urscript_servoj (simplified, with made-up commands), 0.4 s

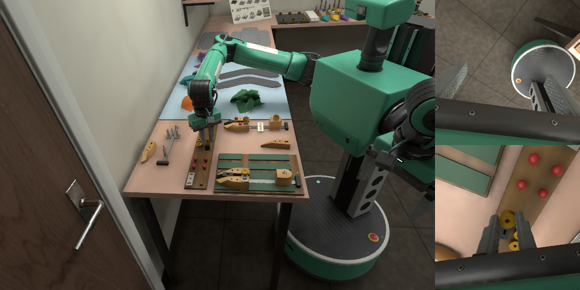R joints 108 32 -102 92 -75 88 -37, 617 -139 900, 0 0 -100, 100 9 0, 22. L joints 149 74 -114 117 120 -112 46, 399 399 1058, 0 0 -100, 0 -100 0, 110. Torso joints 454. Base. Camera 828 599 1492, -25 -74 -63, -93 37 -7
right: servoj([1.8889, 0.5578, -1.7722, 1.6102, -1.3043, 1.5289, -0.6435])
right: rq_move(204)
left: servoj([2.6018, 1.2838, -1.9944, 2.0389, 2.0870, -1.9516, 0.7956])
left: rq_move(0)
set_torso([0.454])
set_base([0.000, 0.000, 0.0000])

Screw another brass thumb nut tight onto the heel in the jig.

right: servoj([1.9134, 0.4874, -1.6963, 1.6602, -1.2685, 1.5799, -1.0368])
right: rq_move(254)
left: servoj([2.6011, 1.2834, -1.9948, 2.0387, 2.0865, -1.9508, 0.7953])
set_base([0.000, 0.000, 0.0003])
